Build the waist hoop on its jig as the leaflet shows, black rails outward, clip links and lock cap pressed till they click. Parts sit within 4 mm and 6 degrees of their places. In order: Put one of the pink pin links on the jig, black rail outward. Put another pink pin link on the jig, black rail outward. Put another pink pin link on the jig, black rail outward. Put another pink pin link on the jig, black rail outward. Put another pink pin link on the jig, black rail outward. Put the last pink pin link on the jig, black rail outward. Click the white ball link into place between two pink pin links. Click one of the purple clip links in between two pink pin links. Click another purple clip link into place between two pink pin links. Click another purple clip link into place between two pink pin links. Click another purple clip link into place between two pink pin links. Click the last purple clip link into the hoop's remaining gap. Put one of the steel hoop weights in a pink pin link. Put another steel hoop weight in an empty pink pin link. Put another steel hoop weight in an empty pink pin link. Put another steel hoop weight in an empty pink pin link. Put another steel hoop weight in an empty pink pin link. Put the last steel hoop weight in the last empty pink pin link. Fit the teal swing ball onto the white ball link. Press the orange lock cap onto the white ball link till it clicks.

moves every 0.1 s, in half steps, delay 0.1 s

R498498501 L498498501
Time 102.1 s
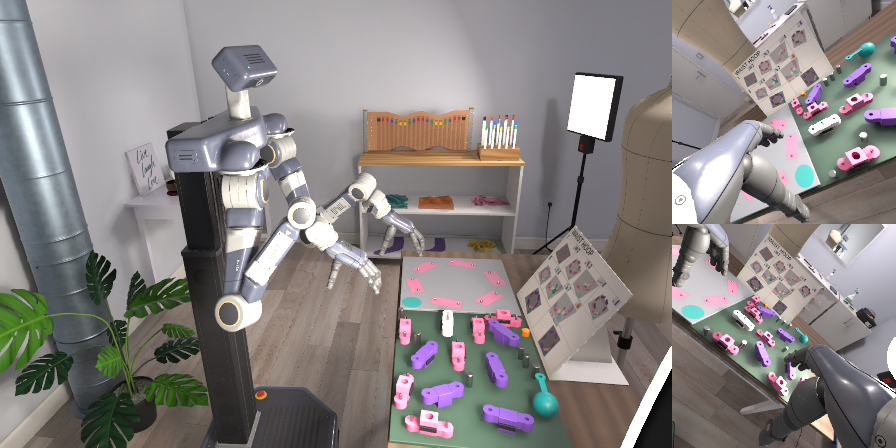C522 R501642498500600500600500492096t515488623i521606624m504606625r487607622l472604602e428651489 L540651559500600500400500507096t515512623i521394624m504394625r487393622l472396602e471649603

R499492503e500494500 L498492501
R499480503e501480502 L499480503e500480500
R497464503e500466500 L499464503e500466500
R496456501e500458496 L497456503e500458500
R498458501e499458503 L496460501e498458501
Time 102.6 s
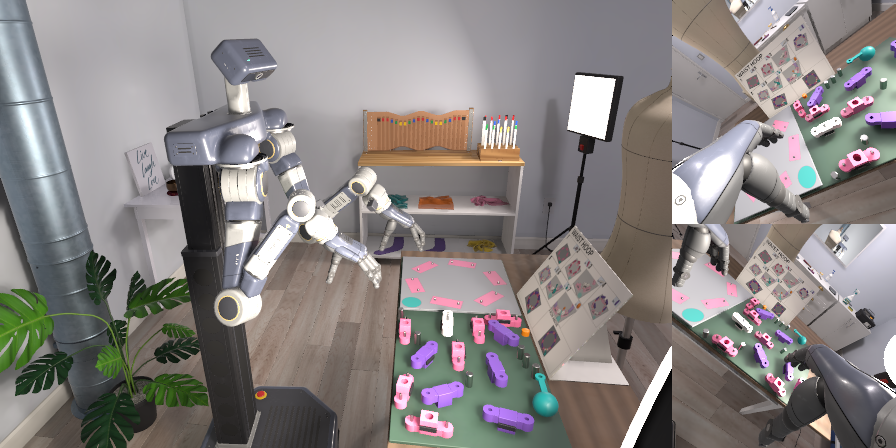C522 R501637498500600500600500492096t515488623i521606624m504606625r487607622l472604602e429647488 L540645559500600500400500507096t515512623i521394624m504394625r487393622l472396602e471645603

R498472501e500472504 L496474501e499470503
R499488503e499488503 L499488503e500488500
Re501498497
hold
L498498501
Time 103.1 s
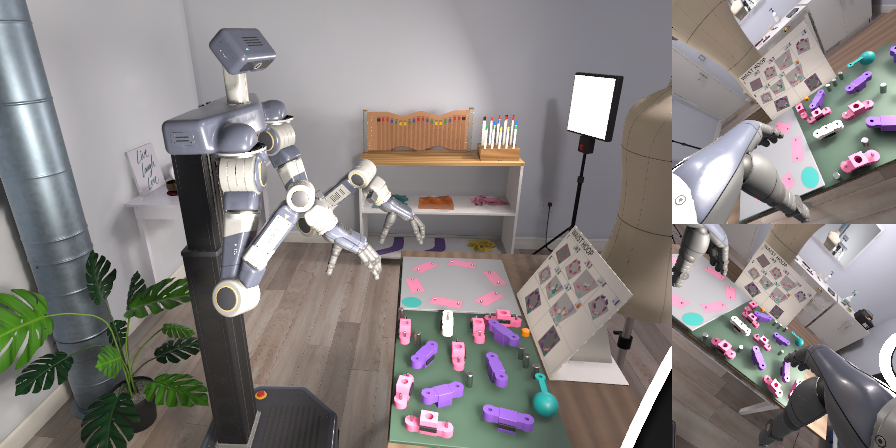C522 R501632498500600500600500492096t515488623i521606624m504606625r487607622l472604602e428641489 L540640559499600500400499507096t515512623i521394624m504394625r487393622l472396602e471639603

hold
B501500501
B507502504
B518506509
B529510514
B539514518
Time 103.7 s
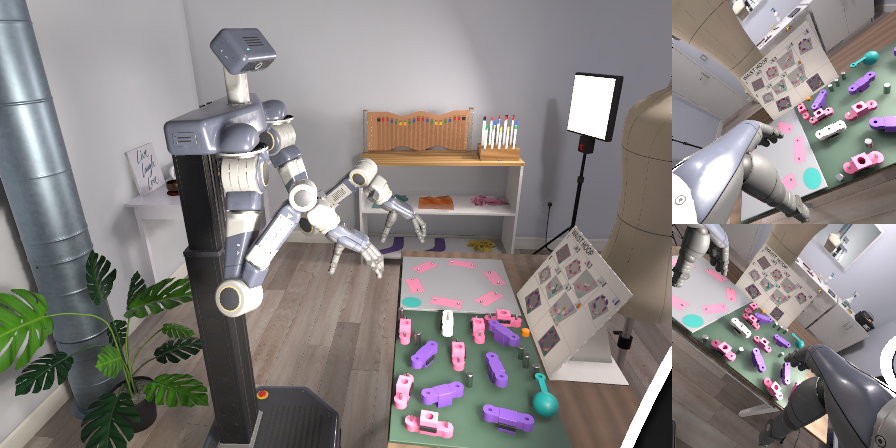C522 R504631499501600500600499493096t515488623i521606624m504606625r487607622l472604602e433641490 L542640561500600500400500506096t515512623i521394624m504394625r487393622l472396602e474639605

B546516522
B551518525
B554519527
B554520527
B552519526
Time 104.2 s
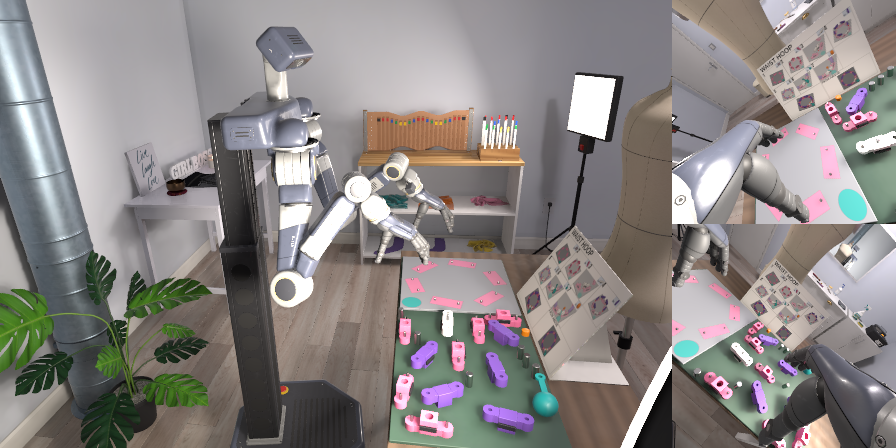C522 R537632515500600500600500502096t515488623i521606624m504606625r487607622l472604602e465641498 L569640579499600500400499498096t515512623i521394624m504394625r487393622l472396602e497639617

B548517524
B541514520
B533511516
R491498498 B523507511
B511504506
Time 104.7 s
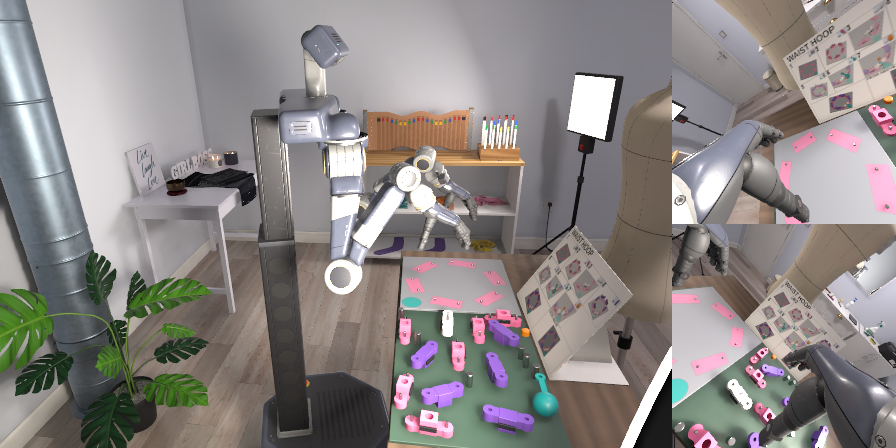C522 R566632532500600500599500510096t515488623i521606624m504606625r487607622l472604602e496641510 L593641599499600500401499489096t515512623i521394624m504394625r487393622l472396602e517639630

hold
hold
hold
hold
hold
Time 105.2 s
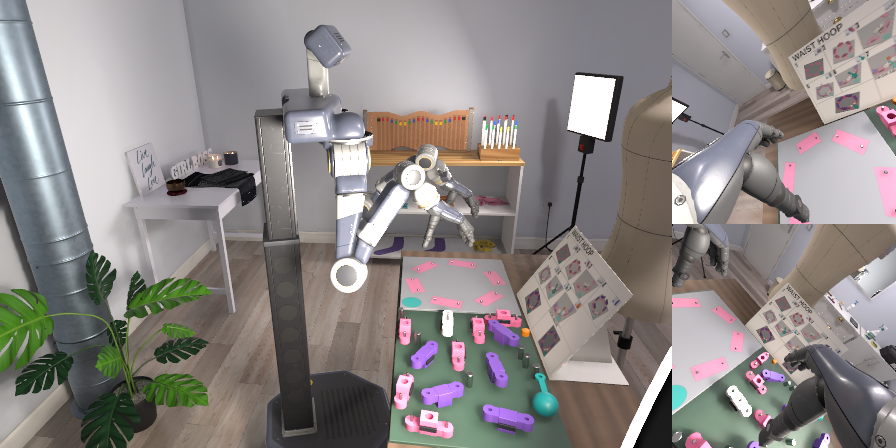C522 R567631534500600500599500511096t515488623i521606624m504606625r487607622l472604602e499641512 L594640601500600500401500488096t515512623i521394624m504394625r487393622l472396602e519639632

hold
hold
hold
hold
hold
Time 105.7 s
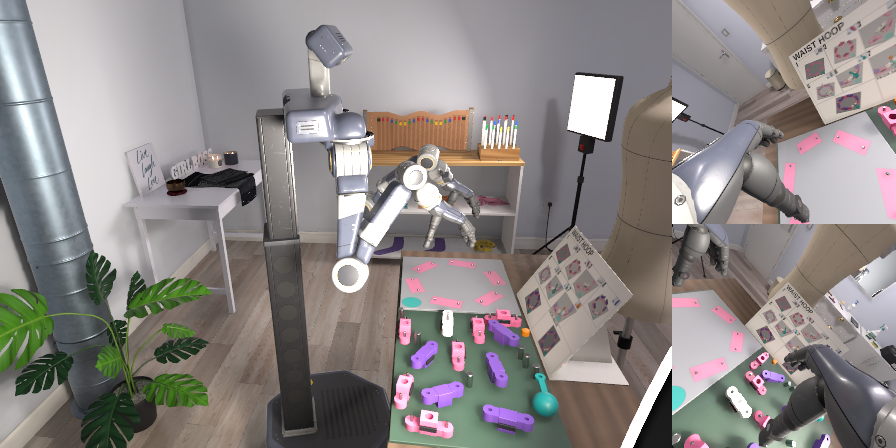C522 R568632534500600500599500511096t515488623i521606624m504606625r487607622l472604602e499641512 L595640602500600500401500488096t515512623i521394624m504394625r487393622l472396602e519639632

hold
Ri501500500r500489501l500498501
Ri502500500m501500500r500458494l502476507
Ri502500500m502500500r502437467l506446496
Rm502500500r503451448l507440468
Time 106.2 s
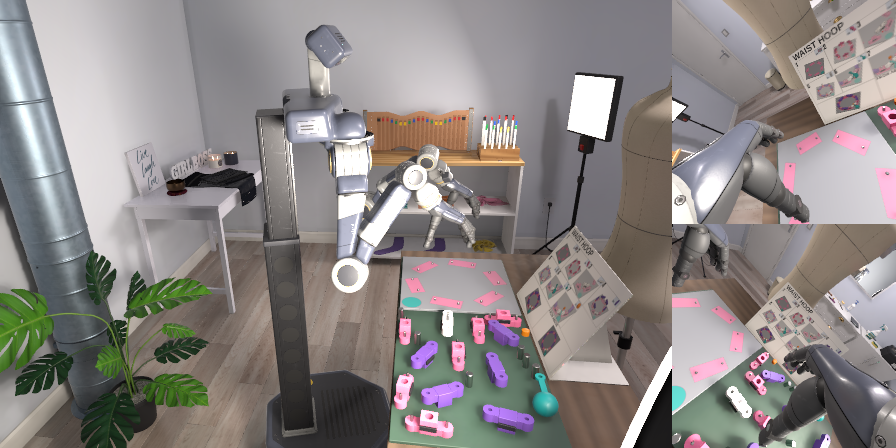C522 R568632534500600500599500511096t515488623i522605624m504606625r487589622l472597606e499641512 L595640602499600500401499488096t515512623i521394624m504394625r487393622l472396602e519639632

Rl505463455
Rl501490466
Rl500500486
Rt500501500i500498501m500499500r500500495l500501494 Lt500499500i500501500m500501500r500501500
R504506501500508500500t500509501i500488501m500491500 L492500514t500491501i500509501m500509500r500509500l500507504
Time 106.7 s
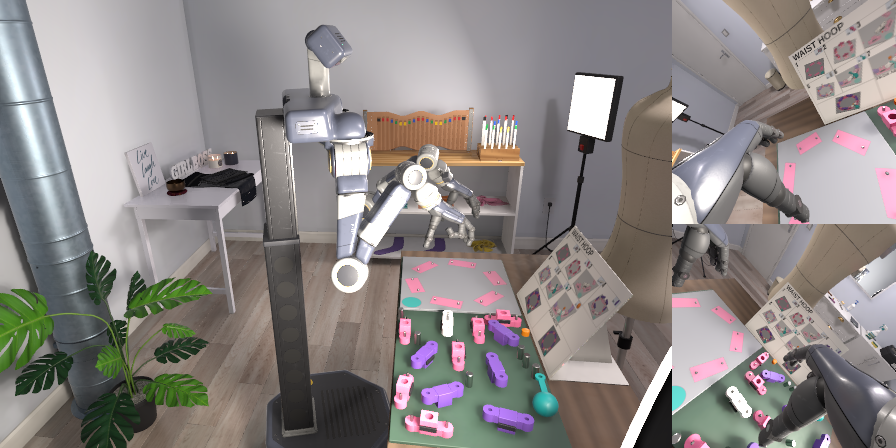C522 R568632534500600500599500511096t515488623i523606624m506606625r490540571l478538563e499641512 L595640601500600500401500488096t515512623i521394624m504394625r487393622l472396602e519639632

R517518503500520500500t500511501i500486501m500488500 L481502534t500488501i500513501m500512500r500512500l500509505
R530534507500534500500t500514501i501489500m500488500 L469506558500498500500t500485501i500514501m500512500r500512500l501509504
R542546509500546500500t500512500i501490500m500488500 L457512580t500487500i500512500m500512500r500512500l501510504
R552556509498556498500t500512500i500489500m500488500 L447514596500498500500t500488500i500511500m500512500r500512500l500508502
R561562510498564498500t500511500i500490500m500488500e528504511 L445514605t500494500i500510500m500512500r500512500l500509501
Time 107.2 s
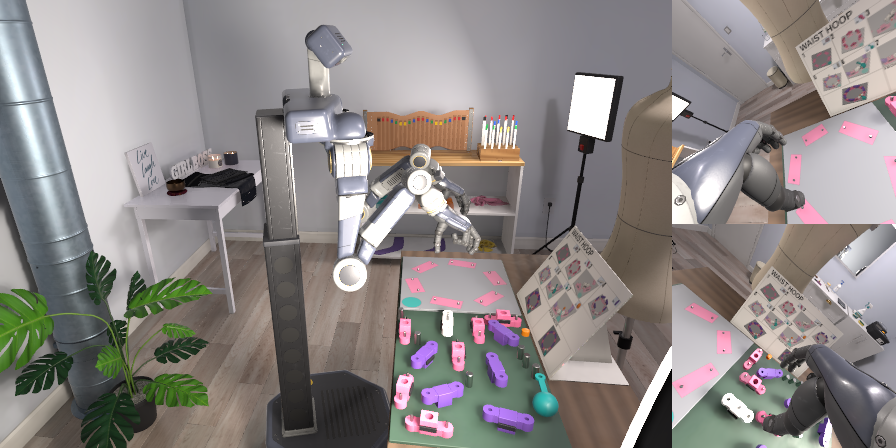C522 R575639535499600501599501487071t515504624i524589626m506591625r490540566l479539560e499643519 L589642613500600500401500487070t515495625i521412626m504409625r488409622l473407608e511642637

R563566510498568500500t500505500i500496500m500495500e555494478 L443514607500498500500t500495500i500505500m500505500r500505500
R564566505498568500500t500504500i500497500m500496500e576488469 L442514609t500496500i500503500m500504500r500504500l500505500
R564566505500568498500i500497500e585484477 L442514609500498500500
R564564507499568496500t501514499i499492499m500492499r500501498l500500498e594478490 L441516607500496500500t500497500i500503500
R564564509500568498500t500505500i500497500m500497500r500500499l500500499 L442516609t500488499i500507499m500504499
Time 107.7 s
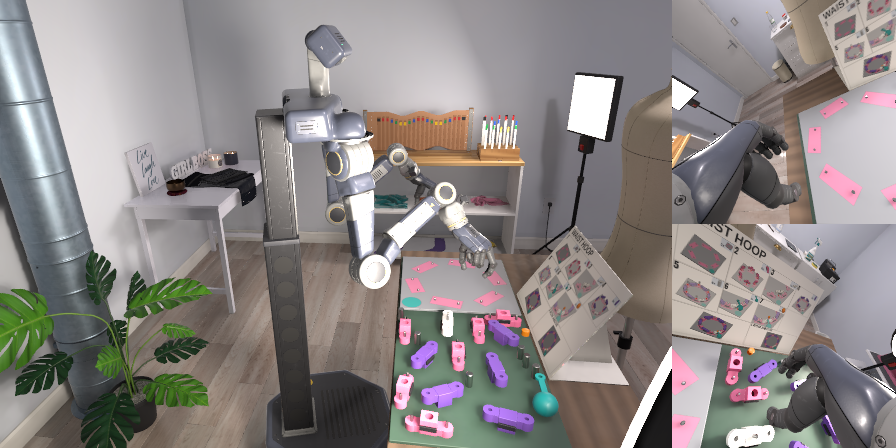C522 R592657537499600500573501432050t515514624i524579626m506580625r490540566l479539560e515641517 L574646642500600499401500486050t515486624i521421626m504420625r488420622l472418609e490646642

R564564509500568498500t500498500i500502500m500501500r500500501l501500500 L442514609t500499500i500499500m500501500
R563566510500568498500r500500501 L442514609502498502500i500497500
R562566508500568498500i500503500l500500501 L442516609502496502500t500506500
R552562505500562498500 L442516609m500499500
R539558503500554498500 L441514607500498500500t500501500
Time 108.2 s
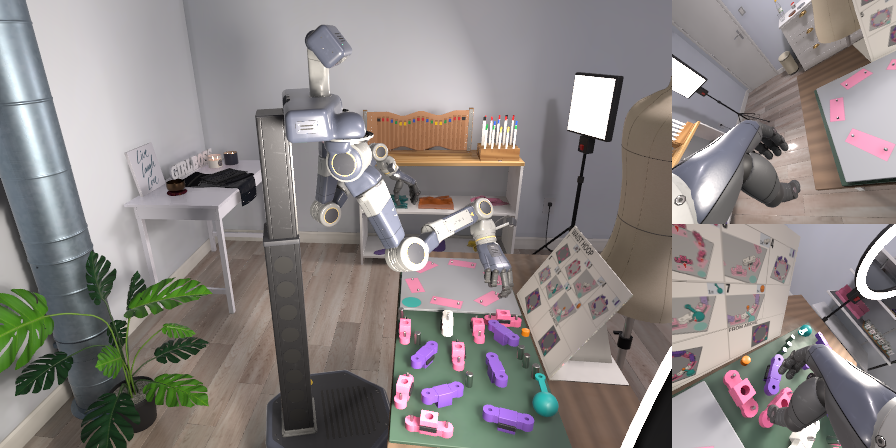C522 R610675539500600500517500402048t515516624i524578625m506579625r490540566l479539559e540633524 L558650672500600500401500483047t515484624i521422625m504422625r488421622l472419609e481645638

R523548502500544498500 L441514607500498500500
R506536501500532500500 L442514609
R498520498502518500500 L444514601502498500500
R498508498 L450512588
L461508568500498502500
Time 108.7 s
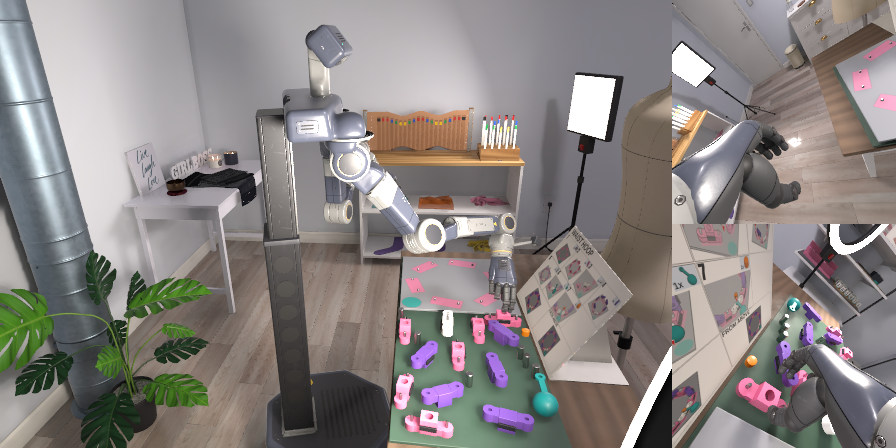C522 R616687540500600500481500402048t515515624i524578625m506579625r490540566l478539560e551627534 L543654702501600500402501481049t515485624i521421625m504421625r488421622l472419609e494645641

L474504547500498502500
L484502527
L493500509
R498498498
L498498498
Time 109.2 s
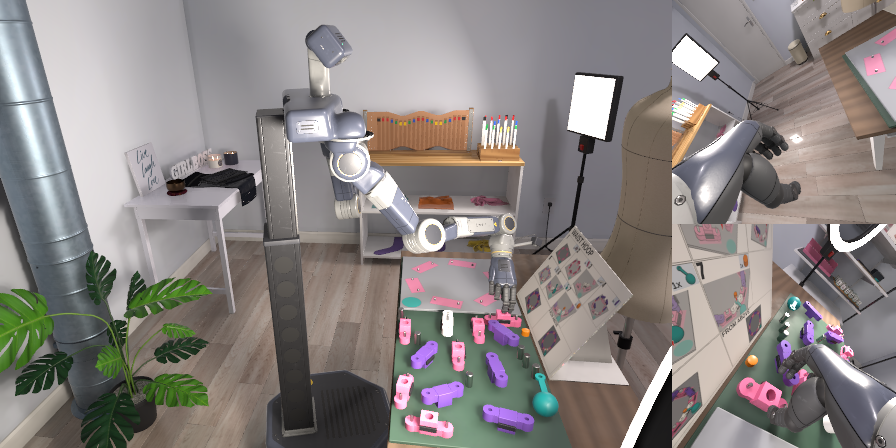C522 R617687540500600500481500402048t515515624i524578625m506579625r490540566l478539560e551627534 L537656713500600499402500480049t515485624i521421625m504421625r488421622l472419609e501644648

hold
hold
hold
R498498498
L498498498
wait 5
R502512498
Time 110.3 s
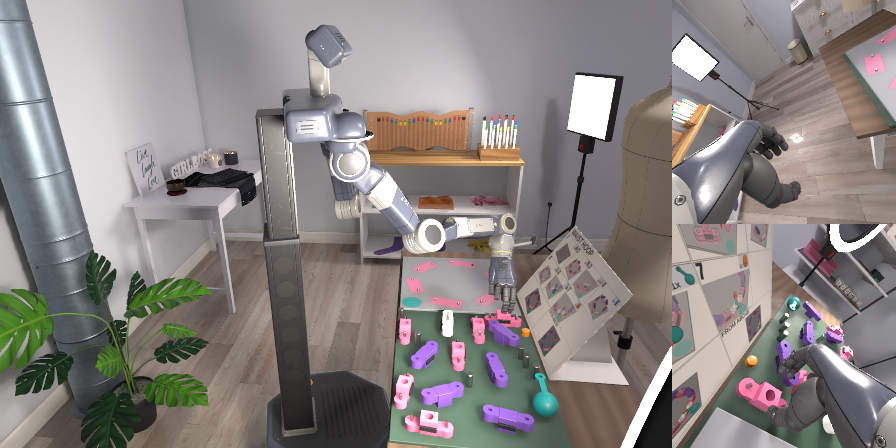C522 R616687540500600500481500402048t515515624i524578625m506579625r490540566l478539560e551627534 L537656713500600500402500480049t515485624i521421625m504421625r488421622l472419609e501644648

R504526497
R502538498
R498544498
R498538500
R498528498
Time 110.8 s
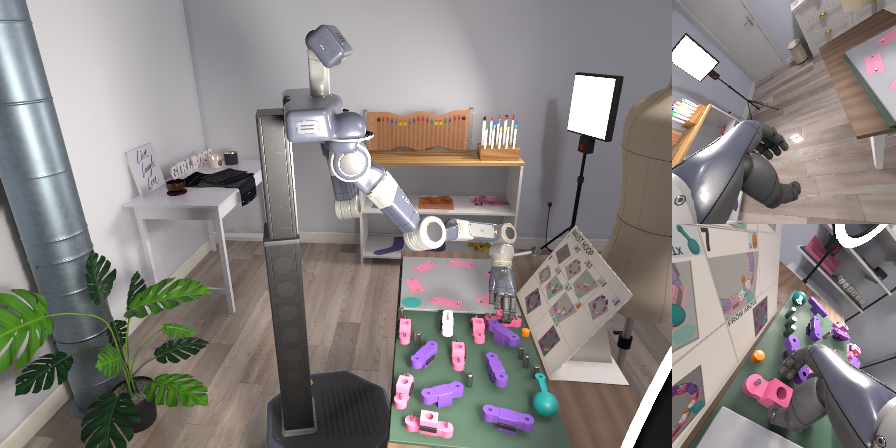C522 R617696540500600500481500402048t515515624i524578625m506579625r490540566l478539560e552626537 L537656713500600500402500480049t515485624i521421625m504421625r488421622l472419609e501644648

R498514498
hold
hold
R498502500t500505500i500496500m500496500
R498504500t500506500i500495500m500495500
Ri500495500m500495500
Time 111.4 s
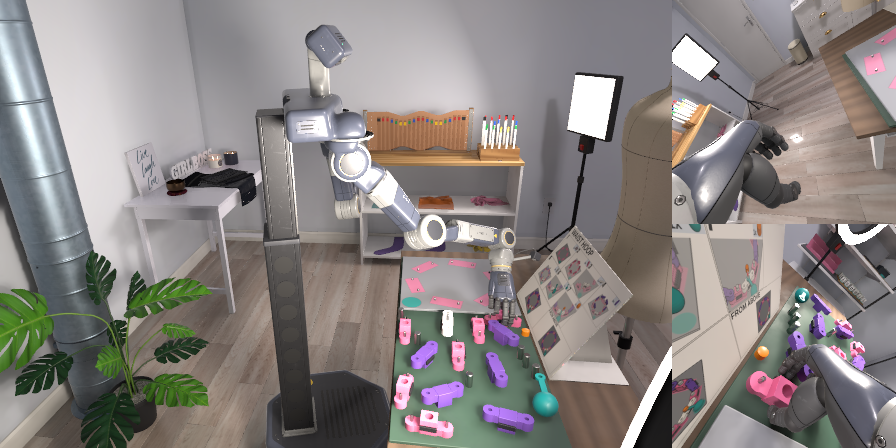C522 R617699540500600500481500402047t515516624i524578625m506578625r490540566l478539560e553625539 L537656713500600500402500480049t515485624i521421625m504421625r488421622l472419609e501644648

R498500498t500504500i500495500m500495500
Rt500504500i500495500m500495500
Rt500501500i500495500m500495500
Ri500499500m500499500
Rt500511498i500495499m500496499r500500499l501500499
Rt501522495i499491498m500492497r500500497l501500497
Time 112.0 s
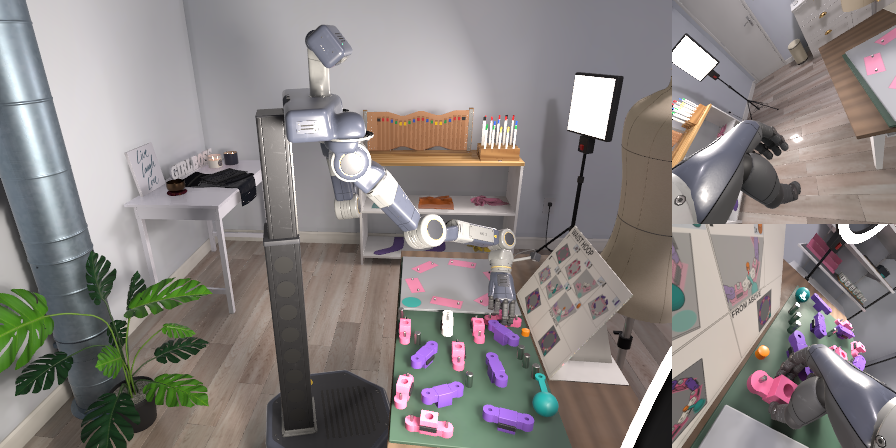C522 R617700540500600500481500402035t515520625i524570626m506570626r490540566l478539560e553625539 L537656713500600500402500480049t515485624i521421625m504421625r488421622l472419609e501644648

Rt502528491i498487496m500488495
Rt503526492r500500497l501500497
Rt503527492i498485496m499486495r500500497l501500497
R498494498i499485496r500500497
R498478498r500500497l500500498
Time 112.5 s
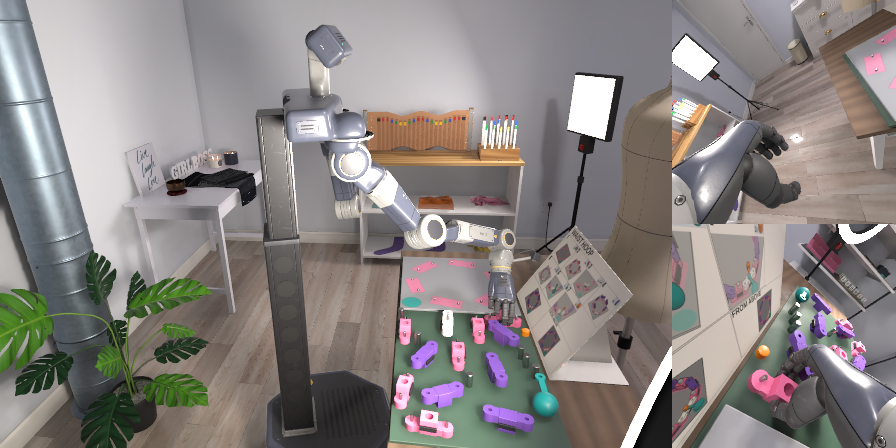C522 R617700540500600500481500402031t515523624i523570625m506570625r491540561l480539555e553625539 L537656713500600500402500480049t515485624i521421625m504421625r488421622l472419609e501644648

R500456498r500500497l500500498e501500480
R498432500
R497416509500494500500
R498426537500474500500r499501498l500501499
R498446569498452500500
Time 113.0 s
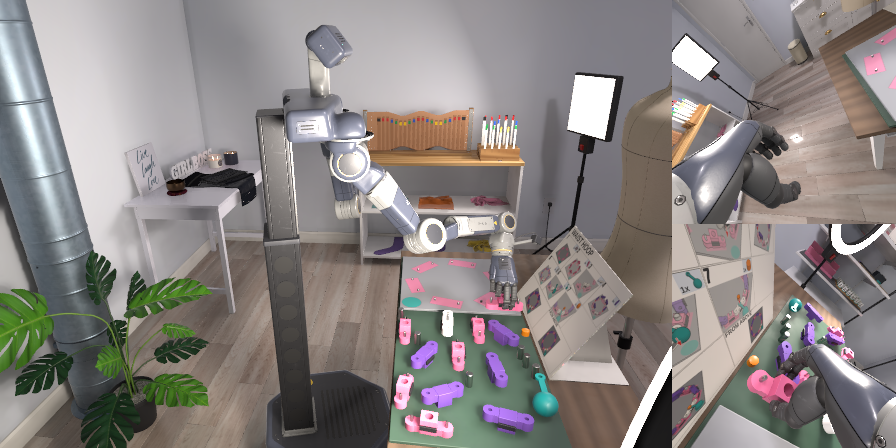C522 R617684541500600500485500401031t515523624i524569625m506569625r491540558l479539553e552626534 L537656713500600500402500480049t515485624i521421625m504421625r488421622l472419609e501644648

R497472590498440500500
R498492596500436500500r500502499l500501499
R498506596500434502500e495504509
R497514590500436500500e497502509
R499538563502454500500
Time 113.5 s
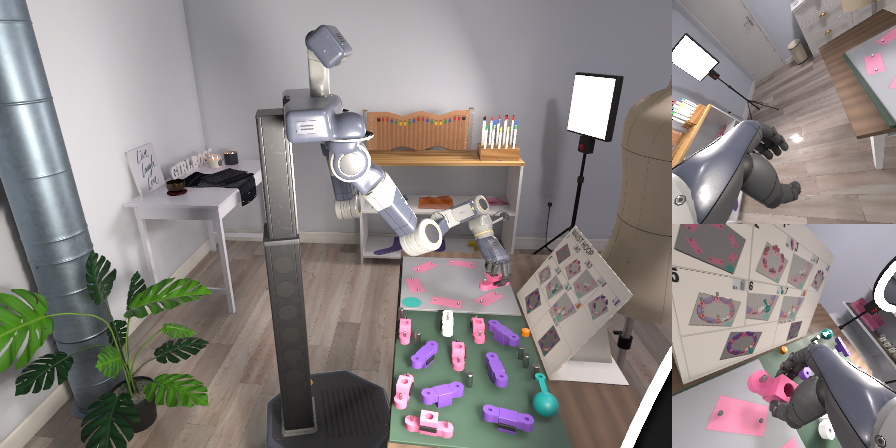C522 R617680566500600499542499409031t515523624i524569625m506569625r490542556l478541551e550628536 L537656713500600500402500480049t515485624i521421625m504421625r488421622l472419609e501645648

R498560537502474500500
R496558515502488500500
R498540502
R500520498
hold
